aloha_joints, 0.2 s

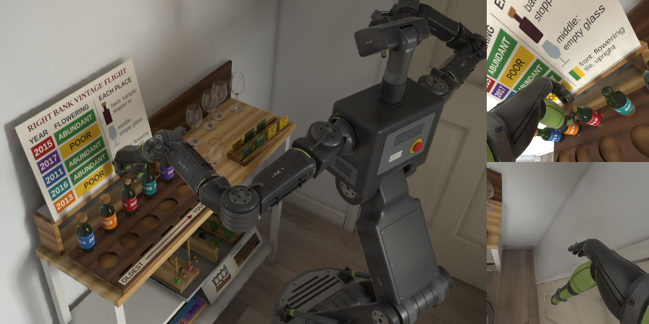R joints 102 78 -61 129 -96 105 -119, 364 -330 331, 0 0 -100, 96 -27 0, 96, tips 15 -12 123, 21 106 124, 4 106 125, -13 107 122, -28 104 102. L joints 105 105 -102 104 56 -54 32, 395 626 172, 11 21 -97, -89 -42 -19, 21, tips 15 -29 124, 24 -64 125, 6 -65 125, -10 -43 56, -22 -42 51. Torso joints 431. Base. Camera -748 1101 1256, 60 -47 -65, -59 -81 4
[1.836, 1.827, -1.784, 1.809, 0.985, -0.944, 0.557, 0.21, 0.015, -0.029, 0.124, 0.024, -0.064, 0.125, 0.006, -0.065, 0.125, -0.010, -0.043, 0.056, -0.022, -0.042, 0.051, 1.781, 1.366, -1.058, 2.257, -1.679, 1.826, -2.073, 1.00, 0.015, -0.012, 0.123, 0.021, 0.106, 0.124, 0.004, 0.106, 0.125, -0.013, 0.107, 0.122, -0.028, 0.104, 0.102, 0.431, 0.000, 0.000, 0.000]

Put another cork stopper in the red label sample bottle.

[1.834, 1.821, -1.780, 1.786, 1.035, -0.945, 0.536, 0.06, 0.015, -0.040, 0.121, 0.023, -0.060, 0.124, 0.006, -0.058, 0.123, -0.010, -0.043, 0.056, -0.021, -0.041, 0.051, 1.782, 1.366, -1.058, 2.257, -1.679, 1.826, -2.073, 1.00, 0.015, -0.012, 0.123, 0.021, 0.106, 0.124, 0.004, 0.106, 0.125, -0.013, 0.107, 0.122, -0.028, 0.104, 0.102, 0.431, 0.000, 0.000, 0.000]
